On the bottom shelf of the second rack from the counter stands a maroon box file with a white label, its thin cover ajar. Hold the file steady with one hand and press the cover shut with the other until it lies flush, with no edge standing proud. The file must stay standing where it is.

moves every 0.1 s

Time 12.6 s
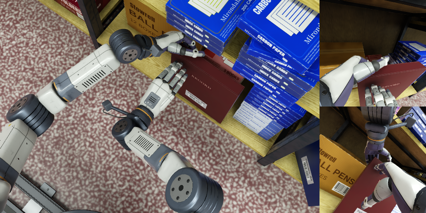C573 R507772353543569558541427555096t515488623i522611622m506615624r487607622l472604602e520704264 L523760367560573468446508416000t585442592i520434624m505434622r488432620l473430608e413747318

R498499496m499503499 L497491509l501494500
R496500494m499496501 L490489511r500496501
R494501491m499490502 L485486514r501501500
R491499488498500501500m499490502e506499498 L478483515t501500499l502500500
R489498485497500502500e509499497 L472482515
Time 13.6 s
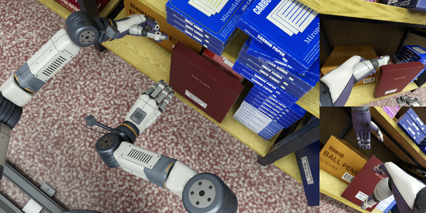C573 R495769336536580549547440564096t515488623i521606624m504606625r487607622l472604602e528704261 L495747372561573468447508416000t587442591i520436624m505436621r488425621l473424609e393742320

R484495478494500504500e510510495 L461499473
R487496482495500504500e508513495 L469499474
R490497487496500503500e507513495 L478500480t501500499
R494498493 L488500489
hold
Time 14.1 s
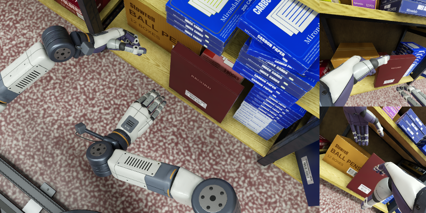C573 R490767329532585543550447568096t515488623i521606624m504606625r487607622l472604602e532709258 L483746362561573468447508416000t588442589i520436624m505436621r488425621l473424609e375742314

hold
Lt501500499
hold
hold
hold
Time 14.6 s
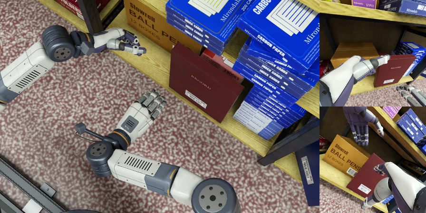C573 R490767329532585543550447568096t515488623i521606624m504606625r487607622l472604602e532709258 L483746362561573468446508416000t589442588i520436624m505436621r488425621l473424609e375742314

Lt500499500
hold
hold
Lt501500499
hold
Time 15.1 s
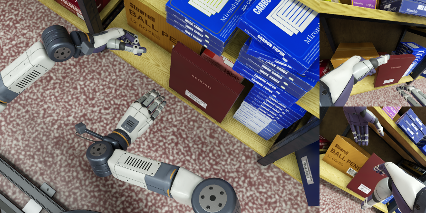C573 R490767329532585543550447568096t515488623i521606624m504606625r487607622l472604602e532709258 L483746362561573468446508416000t589441588i520436624m505436621r488425621l473424609e375742314

hold
hold
Lt500500499
hold
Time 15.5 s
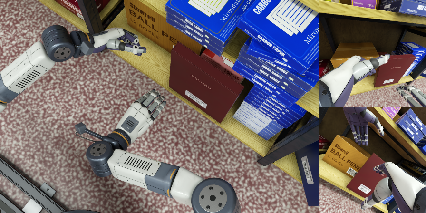C573 R490767329532585543550447568096t515488623i521606624m504606625r487607622l472604602e532709258 L483746362561573468446508416000t590441587i520436624m505436621r488425621l473424609e375742314

Lt500499500
Lt499498500
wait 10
Lt500501501
Lt499501502
Lt498502503
hold
Lt498501502
Lt499501502
done
